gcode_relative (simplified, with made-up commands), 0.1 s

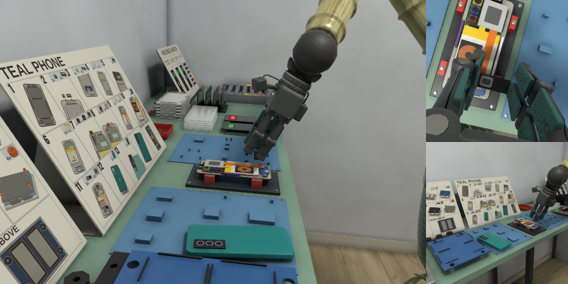R 551 155 73, 40 15 -90, 36 -93 1, 41. Camera 309 859 338, 42 -84 -34, -89 -46 4

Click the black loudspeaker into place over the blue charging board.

G91 G1 X-7.4 Y6.3 Z-3.4 A0.0 B0.0 C0.0 S31.4
